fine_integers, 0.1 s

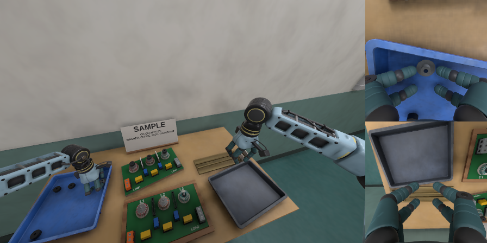R 414 -304 176, 0 0 -100, -9 100 0, 24, tips 19 -20 131, 19 20 131, -19 20 131, -19 -21 131. L 513 326 -4, 0 0 -100, -97 -23 0, 29, tips 19 22 109, 19 -22 109, -19 -22 109, -19 22 109. Base. Camera 139 -17 588, 80 -15 -58, -19 -98 0
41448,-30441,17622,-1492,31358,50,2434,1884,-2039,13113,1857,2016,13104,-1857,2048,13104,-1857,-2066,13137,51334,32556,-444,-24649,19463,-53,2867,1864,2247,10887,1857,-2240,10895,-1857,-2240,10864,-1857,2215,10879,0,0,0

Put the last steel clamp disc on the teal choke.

41477,-30406,17624,-1494,31370,54,2431,1882,-2033,13116,1857,2051,13113,-1857,1985,13137,-1857,-2055,13142,51333,32592,-581,-24654,19452,-34,2297,1864,2047,10787,1857,-1840,10795,-1857,-1840,10764,-1857,1815,10779,-2,11,-2
